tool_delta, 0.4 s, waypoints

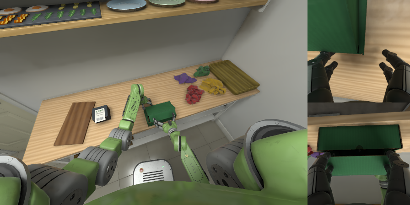R 76 696 332, -25 52 82, -96 0 -29, 126, tips 19 -74 146, 18 74 147, -18 75 146, -18 -75 146. L -85 749 477, 9 98 15, -96 13 -27, 110, tips 18 63 147, 18 -62 147, -18 -63 147, -18 63 147. Base. Camera 1665, 0 83 56, 100 0 0

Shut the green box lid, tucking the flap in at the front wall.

R486499518501512501500t500501501i500501499m500497502r500503501 L502499500500500502501t500500500i500498500m500500500r500500500 B501501500
